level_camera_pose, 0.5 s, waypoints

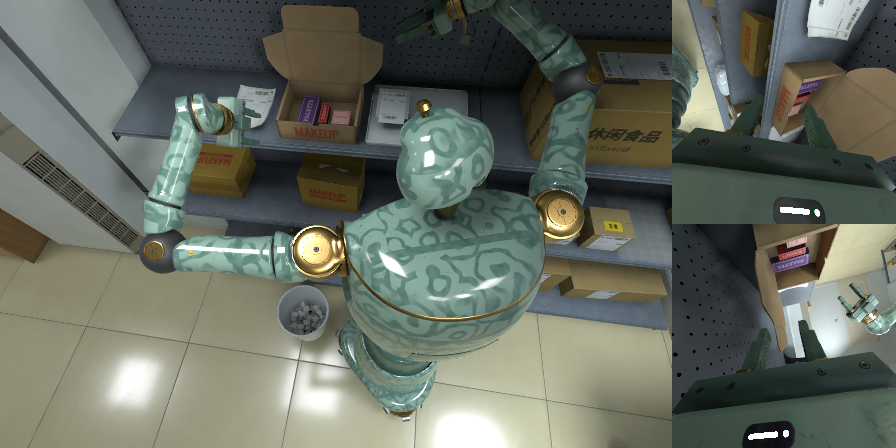R 137 558 858, -84 53 14, -17 0 -99, 40. L -248 686 673, 35 77 54, 12 -60 79, 57. Base. Camera 1932, -4 87 49, 100 5 0
R534639465416553514483500401040 L438671418535577554512440579057 B500500500

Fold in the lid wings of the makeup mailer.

R533641465416553513484500401040 L431657465536577553512440579057
